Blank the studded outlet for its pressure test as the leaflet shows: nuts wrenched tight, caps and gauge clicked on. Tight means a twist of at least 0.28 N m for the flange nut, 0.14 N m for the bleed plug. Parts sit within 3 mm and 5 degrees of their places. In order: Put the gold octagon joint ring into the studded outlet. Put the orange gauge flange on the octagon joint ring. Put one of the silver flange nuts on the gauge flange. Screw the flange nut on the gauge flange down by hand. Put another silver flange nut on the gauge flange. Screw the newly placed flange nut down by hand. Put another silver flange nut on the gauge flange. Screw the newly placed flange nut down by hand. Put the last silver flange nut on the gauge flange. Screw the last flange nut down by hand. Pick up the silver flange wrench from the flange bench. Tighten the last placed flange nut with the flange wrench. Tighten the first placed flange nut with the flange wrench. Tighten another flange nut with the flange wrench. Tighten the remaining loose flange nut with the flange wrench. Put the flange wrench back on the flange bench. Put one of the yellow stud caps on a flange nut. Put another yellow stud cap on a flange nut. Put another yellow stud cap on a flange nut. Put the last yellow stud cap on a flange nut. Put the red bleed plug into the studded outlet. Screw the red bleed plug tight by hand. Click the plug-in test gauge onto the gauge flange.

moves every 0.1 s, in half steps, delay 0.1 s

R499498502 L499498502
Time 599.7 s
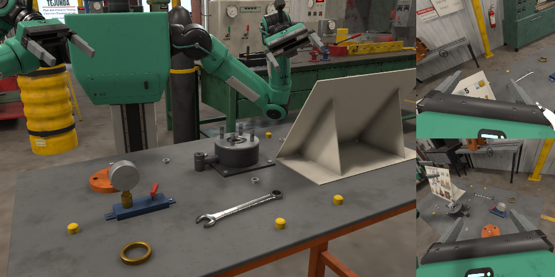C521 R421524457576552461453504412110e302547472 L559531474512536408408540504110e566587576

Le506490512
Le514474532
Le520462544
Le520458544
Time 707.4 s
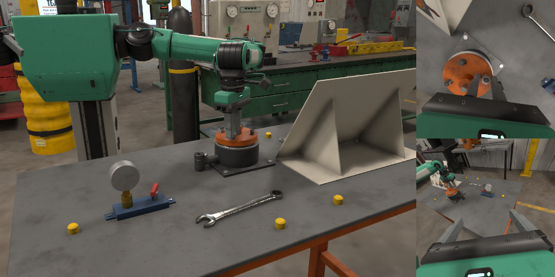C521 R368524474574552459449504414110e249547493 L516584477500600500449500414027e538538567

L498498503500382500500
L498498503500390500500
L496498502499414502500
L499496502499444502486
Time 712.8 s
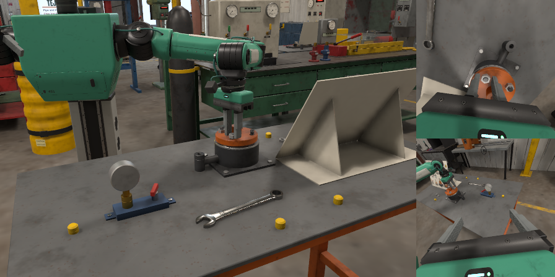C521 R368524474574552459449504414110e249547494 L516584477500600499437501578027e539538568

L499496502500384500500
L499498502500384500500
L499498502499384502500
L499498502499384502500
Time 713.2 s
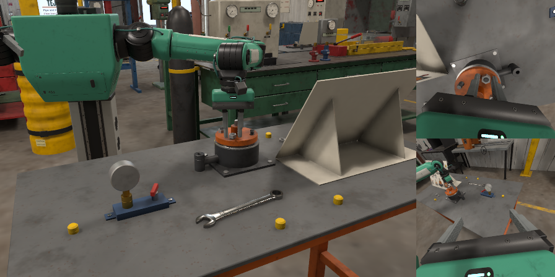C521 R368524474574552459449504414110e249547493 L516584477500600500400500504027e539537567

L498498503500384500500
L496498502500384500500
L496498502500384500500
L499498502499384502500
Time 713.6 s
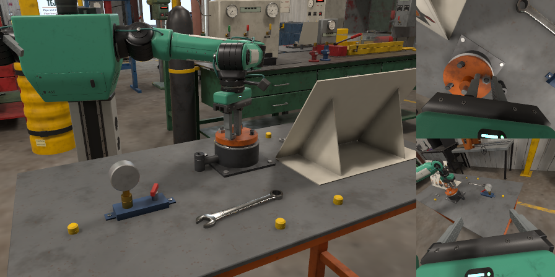C521 R368524474574552459449504414110e249547493 L516584477501600499440500420027e539538567

L499496502499386502500
L499496502499388502500
L496498502500412500500
L496498502500442500486
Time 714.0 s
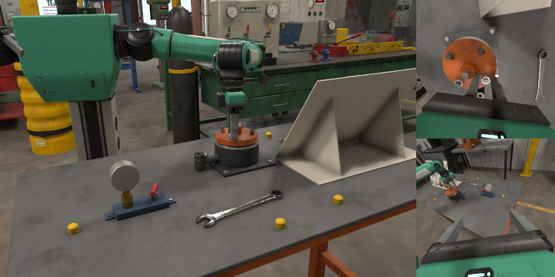C521 R368524474574552459449504414110e249547493 L516584477500600500520499402027e538538567

L499498502500472500500
hold
L498498503500498500500
L498498503500506500500
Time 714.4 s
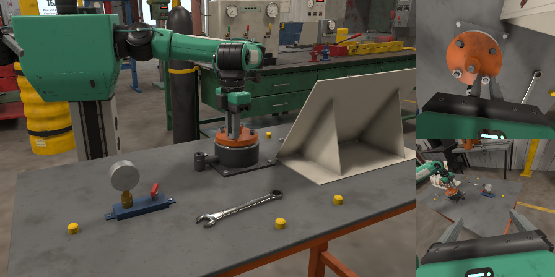C521 R368524474574552459449504414110e249547493 L516584477501600500546500411018e538539567

L498498503500538500500
L498498503500574500500
L498498503501600498500
L498498503501612498500
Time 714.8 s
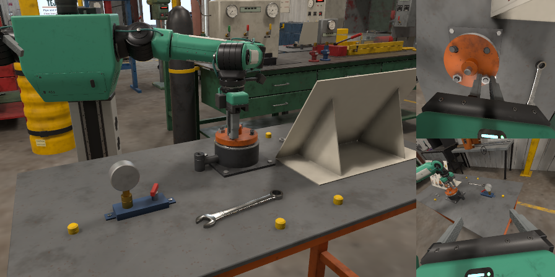C521 R368524473574552459449504414110e249547493 L516584477500600500521500402018e538539567

L498498503501616498500
L498498503499616497500
L499498504499618497500
L499498504501618498500
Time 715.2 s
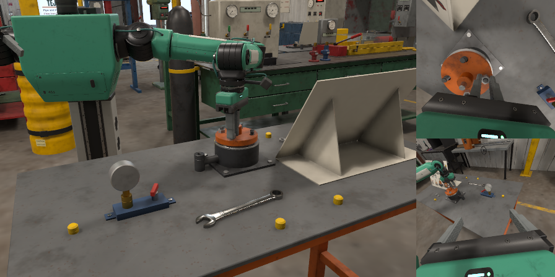C521 R368524473574552459449504414110e249547493 L516584477501600499441500419018e538538567

L499498504501616498500
L499498504501616498500
L499498504501618498500
L499498504501618498500
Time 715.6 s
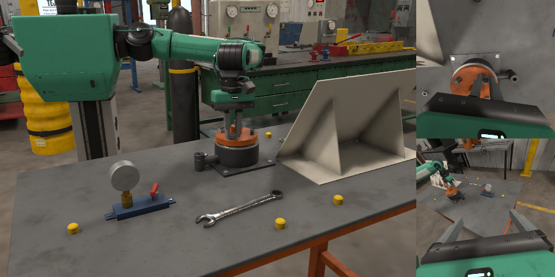C521 R368524474574552459449504414110e249547493 L516584477500600499402500480018e538538567

L499498504501618496500
L499498504501618496500
L499498504499618497500
L499498504499616497500
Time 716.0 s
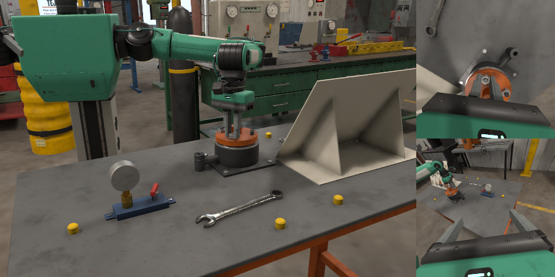C521 R368524474574552459449504414110e249547493 L515585477500600499428500570018e539538567

L499498504501618496500
L499498504501618496500
L501498503499618497500
L501498503499618497500e501492496
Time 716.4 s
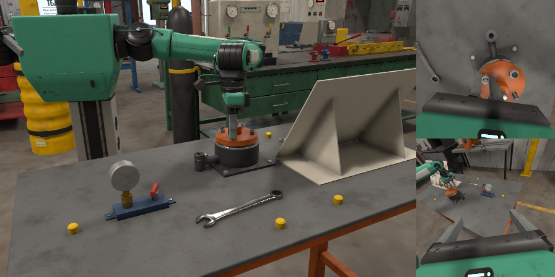C521 R368524474574552459449504414110e249547493 L515585477499600499506501600018e539538567

L501498503499616497500
L501498503499616497500
L501498503499616497500
L501498503499610497500
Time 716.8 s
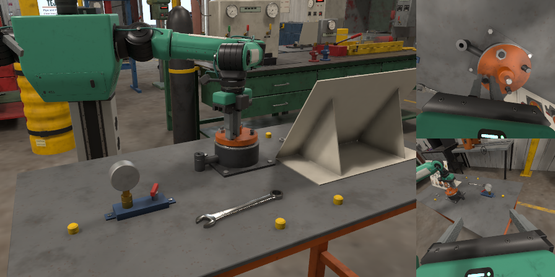C521 R368524474574552459449504414110e249547493 L515585477499600500580501560018e539537567

L501498503499588497500
L501498503499558497510
L501498503501530498509
hold
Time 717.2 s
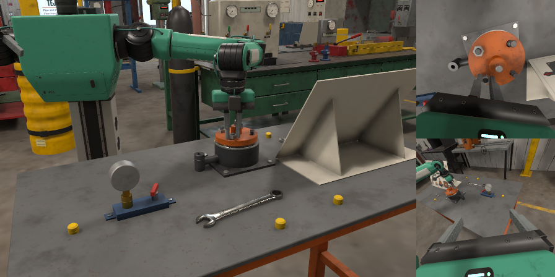C521 R368524474574552459449504414110e249547493 L516585477499600500600501500022e539536567

hold
hold
hold
hold
L496498502498462499500
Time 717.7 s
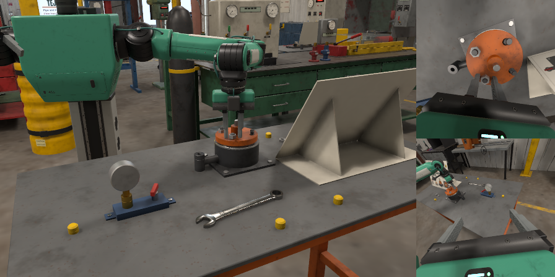C521 R368524474574552459449504414110e249547493 L516585477500600500600500496027e539537567

L496498502500422500500
L499496502499398502500
L499496502499390502500
L499498502499386502500
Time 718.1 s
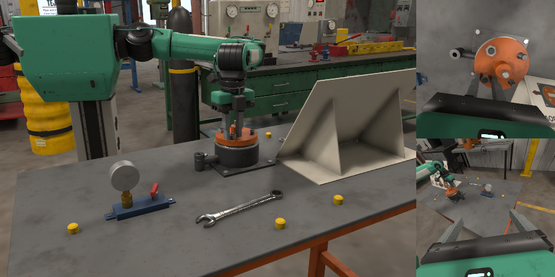C521 R368524474574552459449504414110e249547493 L516585477500600500586500551027e539537567

L499498502499384502500
L499498502499384502500
L498498503499384502500
L498498503500384500500
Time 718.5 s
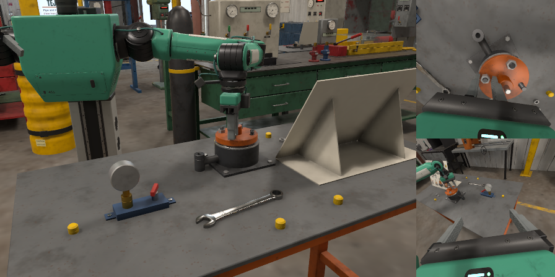C521 R368524474574552459449504414110e249547493 L516585477500600499518501598027e539537568

L499496502500384500500
L497496501499384502500
L497498501499384502500
L499498502499384502500
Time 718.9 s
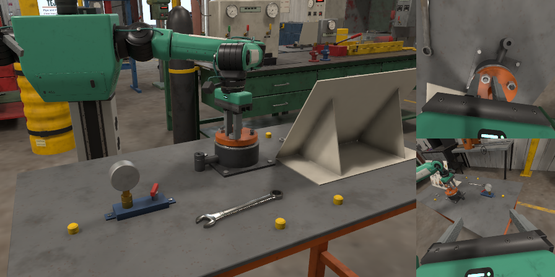C521 R368524474574552459449504414110e249547493 L516585477500600499437500578027e539537567

L499498502499384502500
L498498503499384502500
L498498503499384502500
L499498502500386500500
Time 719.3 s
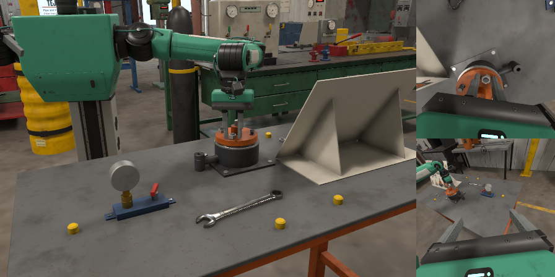C521 R368524474574552459449504414110e249547493 L516585477500600499401500514027e539538568

L499496502500386500500
L497496501499384502500
L496498502499382502500
L498498503499384502500
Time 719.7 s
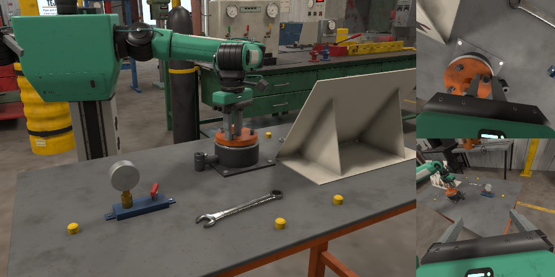C521 R368524474574552459449504414110e249547493 L516585477500600499432500427027e538538567

L498498503499384502500e499500494
L499498502499384502500
L499498502501390503500
L498498503502414501500
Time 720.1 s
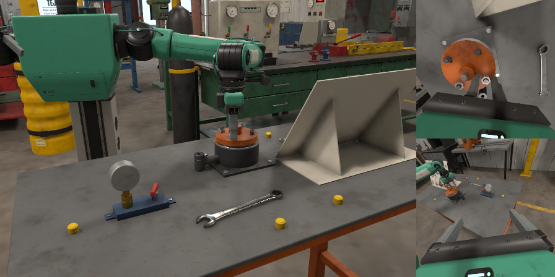C521 R368524474574552459449504414110e249547493 L516585477500600499511499401027e538538568

L498498503500442500486
L497498501500472500500
hold
L498496503500498500500
